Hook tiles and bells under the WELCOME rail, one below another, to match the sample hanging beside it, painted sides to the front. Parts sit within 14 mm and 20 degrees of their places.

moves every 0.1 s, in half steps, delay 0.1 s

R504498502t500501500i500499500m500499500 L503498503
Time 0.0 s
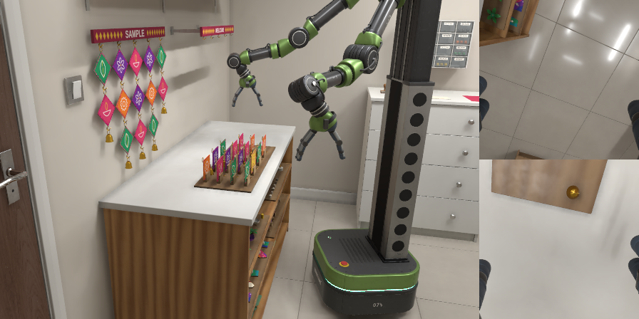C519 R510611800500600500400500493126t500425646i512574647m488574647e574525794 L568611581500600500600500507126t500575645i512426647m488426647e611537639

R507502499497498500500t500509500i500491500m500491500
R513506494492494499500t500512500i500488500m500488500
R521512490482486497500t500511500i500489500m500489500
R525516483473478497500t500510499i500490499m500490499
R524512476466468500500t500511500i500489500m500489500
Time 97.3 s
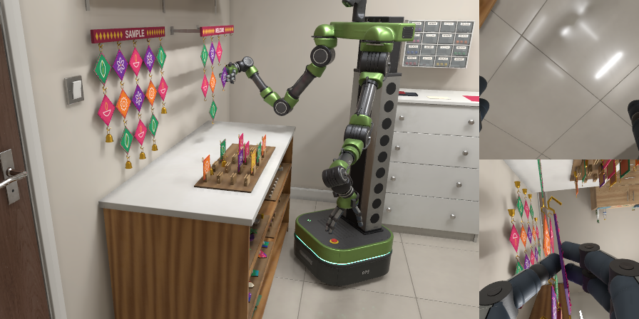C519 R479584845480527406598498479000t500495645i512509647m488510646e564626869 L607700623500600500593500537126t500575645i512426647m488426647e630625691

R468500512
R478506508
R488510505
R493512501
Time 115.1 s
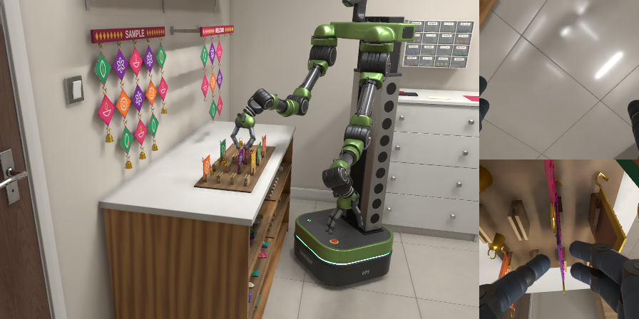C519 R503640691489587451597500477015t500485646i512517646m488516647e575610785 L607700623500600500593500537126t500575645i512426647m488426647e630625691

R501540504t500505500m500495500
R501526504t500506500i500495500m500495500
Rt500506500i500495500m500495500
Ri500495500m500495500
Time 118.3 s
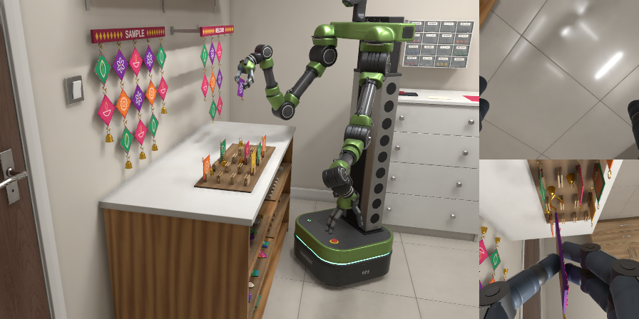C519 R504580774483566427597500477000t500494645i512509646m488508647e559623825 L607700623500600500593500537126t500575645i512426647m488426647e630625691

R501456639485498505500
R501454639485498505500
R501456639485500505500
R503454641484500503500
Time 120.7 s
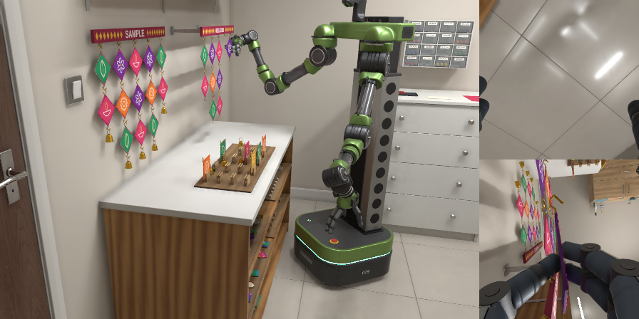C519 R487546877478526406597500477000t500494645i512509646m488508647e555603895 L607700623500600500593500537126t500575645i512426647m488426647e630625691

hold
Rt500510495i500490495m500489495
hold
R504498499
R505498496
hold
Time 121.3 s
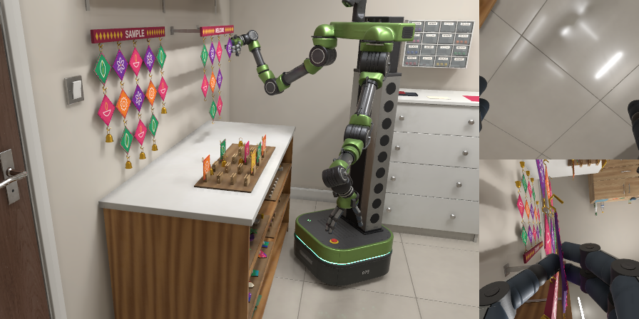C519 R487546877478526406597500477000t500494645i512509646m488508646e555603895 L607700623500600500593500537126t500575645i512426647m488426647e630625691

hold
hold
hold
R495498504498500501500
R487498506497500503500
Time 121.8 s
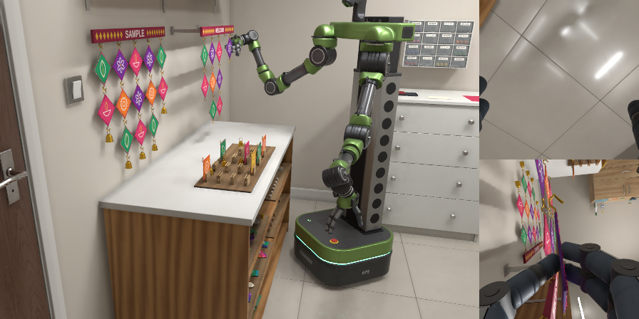C519 R487546876478526406597500477000t500494645i512509646m488508646e555603895 L607700623500600500593500537126t500575645i512426647m488426647e630625691

R477498507
R474500507
R478504506
R487510503
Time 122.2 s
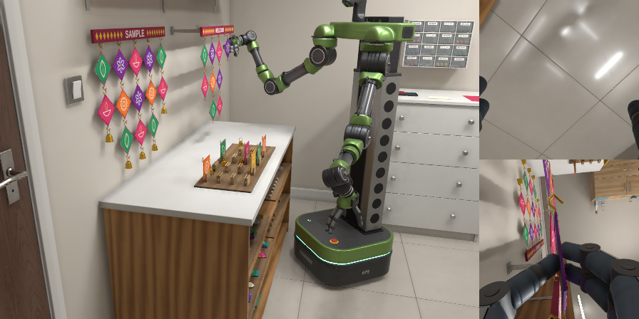C519 R483546877478524406597501477000t500494645i512509646m488508646e553601895 L607700623500600500593500537126t500575645i512426647m488426647e630625691

R491514502
R494514502
R496508501
hold
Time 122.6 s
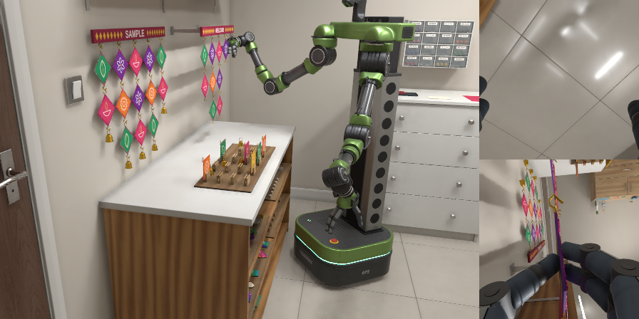C519 R481548878478524406597501477000t500494645i512509646m488508646e554602894 L607700623500600500593500537126t500575645i512426647m488426647e630625691

hold
hold
R503500500t500508497i500493497m500492497
Rt500503499i500497499m500497499
Rt500499500i500501500m500501500
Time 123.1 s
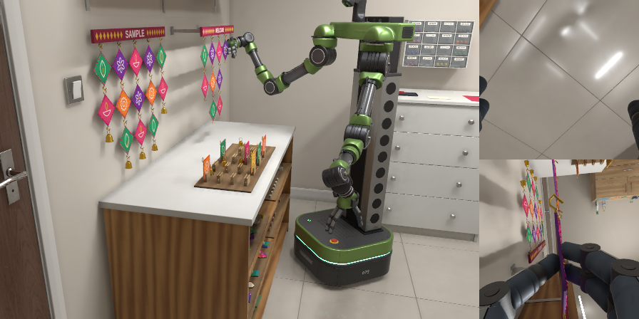C519 R481549878478524406597501477000t500494645i512509646m488508646e554602894 L607700623500600500593500537126t500575645i512426647m488426647e630625691

R503500503t500498500i500502500m500502500
R505504515t500497500i500503500m500503500
R511510531t500496500i500504500m500504500
R517518554t500486500i500512500m500512500
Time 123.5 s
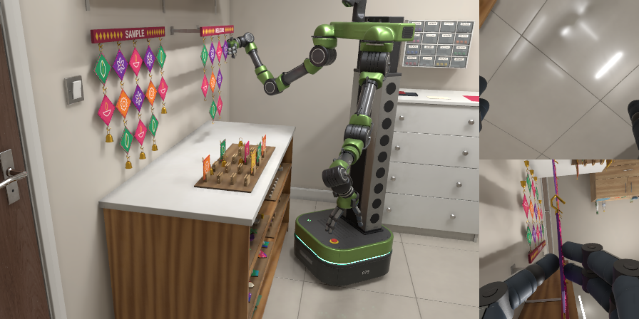C519 R481549879478524406597501477003t500491646i512511646m488511647e554602895 L607700623500600500593500537126t500575645i512426647m488426647e630625691

R528522569t500486500i500512500m500512500
R555522558i500508500
R583522531i500504500
R607524492503498500500t500498500
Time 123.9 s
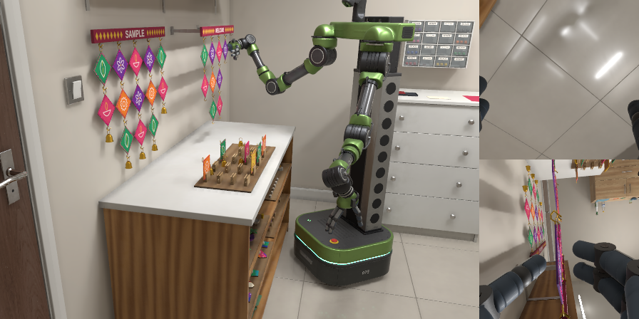C519 R486553889478524406597501477028t500477646i512522646m488522647e560605899 L607699623500600500593500537126t500575645i512426647m488426647e630625691

R613528460506498498500
R604538431513498497500
R586548410517500496500
R549554394520500496500
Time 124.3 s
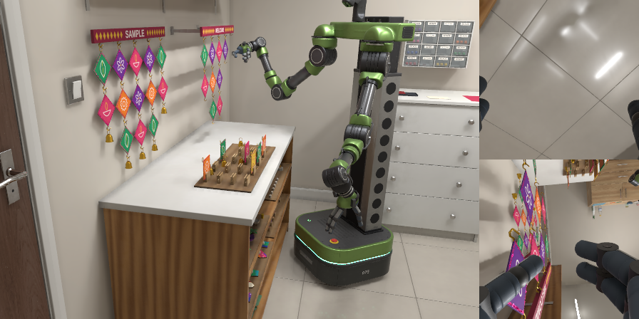C519 R504558882478528407597501477030t500476646i512523646m488523647e568615895 L607699623500600500593500537126t500575645i512426647m488426647e630625691

R515558383519498494500
R490560379519498494500
R479562378519498494500
R475560379520500496500
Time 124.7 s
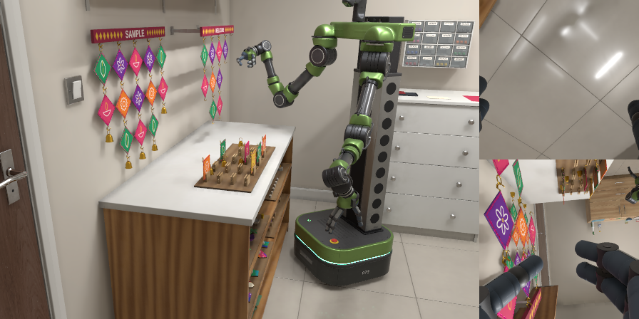C519 R506569863479539410597500477030t500476646i512523646m488523647e568623882 L607700623500600500593500537126t500575645i512426647m488426647e630625691

R476560378520500496500
R480560377520500496500
R486560377522500494500
R495560375522500494500
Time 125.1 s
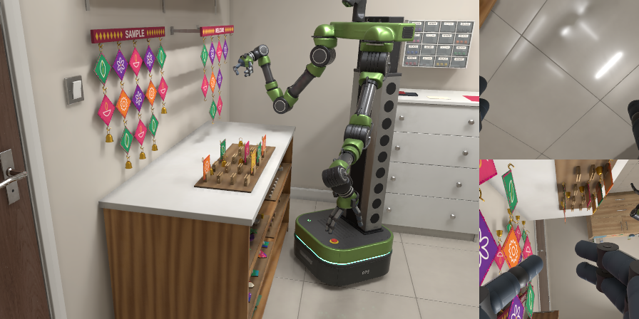C519 R502579843480550416597500477030t500476646i512523646m488523647e567628867 L607700623500600500593500537126t500575645i512426647m488426647e630625691

R503558375520500496500
R512558376519500497500
R520556377519500497500
R531554377519500497500
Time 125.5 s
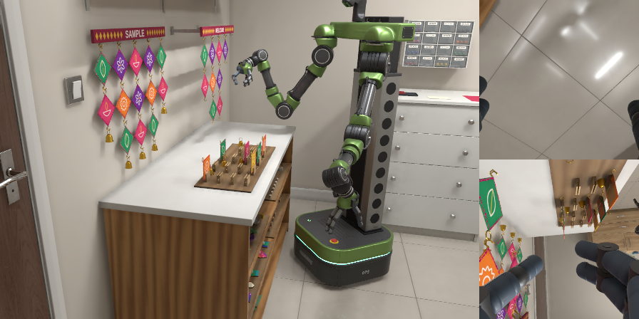C519 R502590822482560422597500477030t500476646i512523646m488523647e570633853 L607700623500600500593500537126t500575645i512426647m488426647e630625691

R540554378517500496500
R547552380516500497500
R551552382516500497500
R555550383516500497500
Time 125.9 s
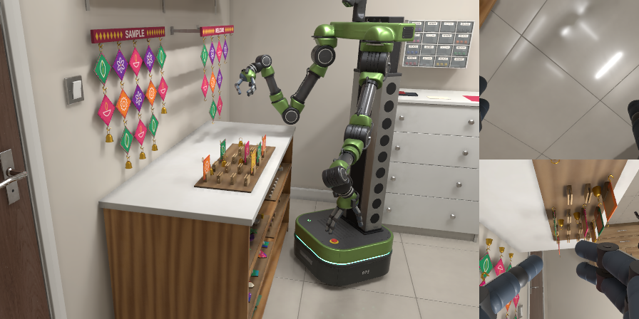C519 R508599801483568429597500477030t500476646i512523646m488523647e578637840 L607700623500600500593500537126t500575645i512426647m488426647e630625691

R558550384516500497500
R558550384516500497500
R556550385516500497500
R556550385515500495500
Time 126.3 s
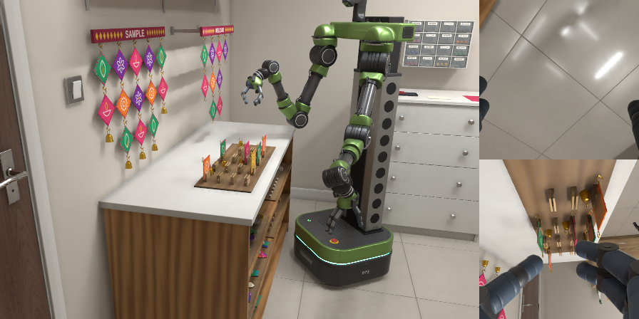C519 R517608781485575436597500477030t500476646i512523646m488523647e586639831 L607700623500600500593500537126t500575645i512426647m488426647e630625691

R556548385515500495500
R556550385516500494500
R556552388517500496500
R549560404516500497500
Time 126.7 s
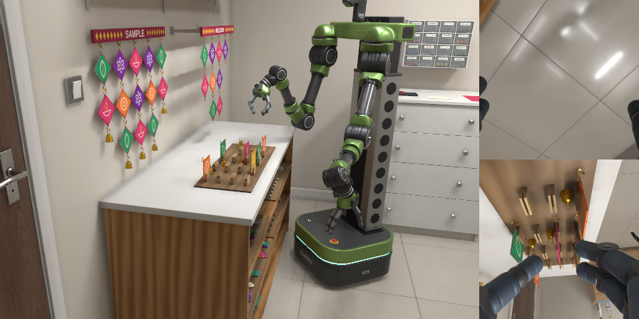C519 R526617762487581443597500477030t500476646i512523646m488523647e592639823 L607700623500600500593500537126t500575645i512426647m488426647e630625691

R539568426514500498500
R523566456511500498500
R511554480509500498500
R505534493
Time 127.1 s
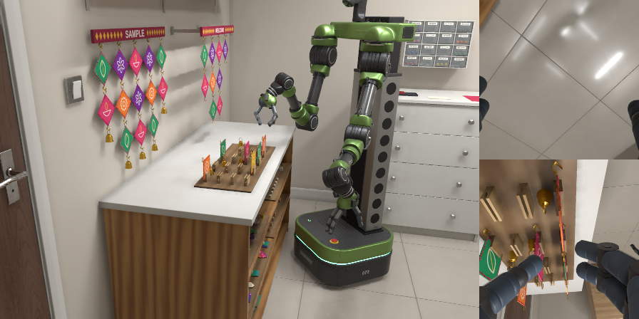C519 R532628750488586450597500477030t500476646i512523646m488523647e596640821 L607700623500600500593500537126t500575645i512426647m488426647e630625691

hold
R501504502
hold
hold
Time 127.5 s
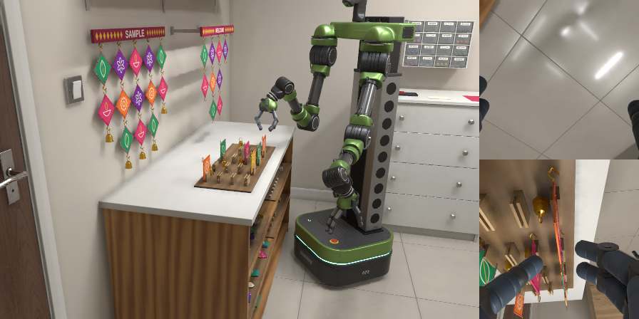C519 R532631749488587451597500477030t500476646i512523646m488523647e597640822 L607700623500600500593500537126t500575645i512426647m488426647e630625691

hold
hold
R500498506
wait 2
R500500503
hold
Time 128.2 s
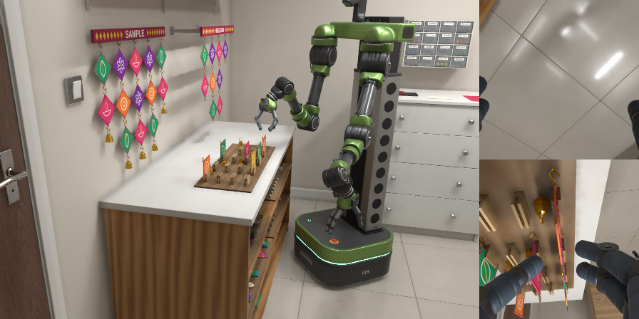C519 R532631749488587451597500477030t500476646i512523646m488523647e597640822 L607700623500600500593500537126t500575645i512426647m488426647e630625691

hold
R500510503t500505500i500496500m500495500
R503522503
R503540503t500505500i500496500m500495500
R503550503t500505500i500496500m500495500
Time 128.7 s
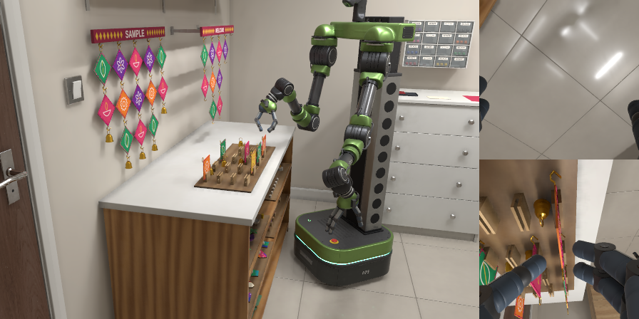C519 R532634749488587451597500477022t500481646i512520646m488519647e598641824 L607700623500600500593500537126t500575645i512426647m488426647e630625691

R500558503t500505500i500496500m500495500
R500558503t500505500i500496500m500495500
R500552503t500505500i500496500m500495500
R503542503t500505500i500496500m500495500
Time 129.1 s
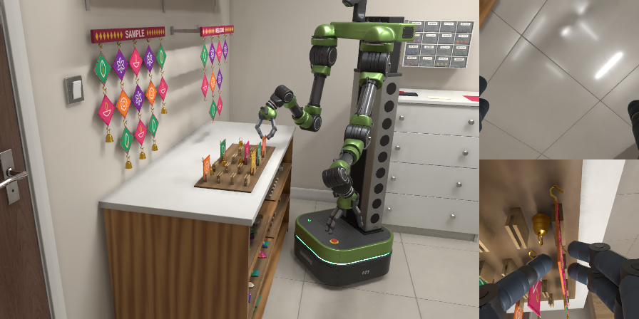C519 R532644750489587451597500477011t500486646i512515646m488514647e602643828 L607700623500600500593500537126t500575645i512426647m488426647e630625691

R501526502t500505500i500496500m500494500
Rt500505500i500496500m500494500
Rt500505500i500496500m500494500
Rt500502500i500496501m500498500
